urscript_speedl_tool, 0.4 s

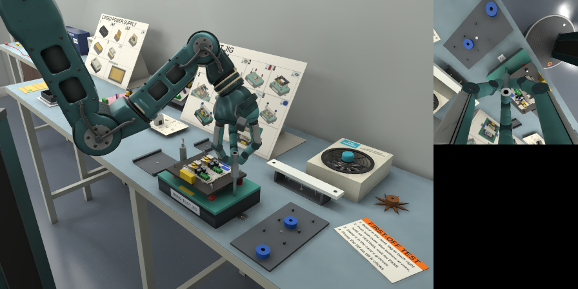R 37 416 733, 1 100 -1, -90 1 43, 11, tips 0 -13 152, 13 7 151, -12 7 151. Base. Camera 567, 0 46 89, 100 1 0

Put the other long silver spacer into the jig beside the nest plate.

speedl(in_tool([0.000, 0.001, 0.088, 0.00, 0.00, 0.00]), a=5)
rq_move(255)
set_thumb([0.000, 0.000, 0.000])
set_index([0.000, 0.000, 0.000])
set_middle([0.000, 0.000, 0.000])
set_base([0.000, 0.000, 0.000])
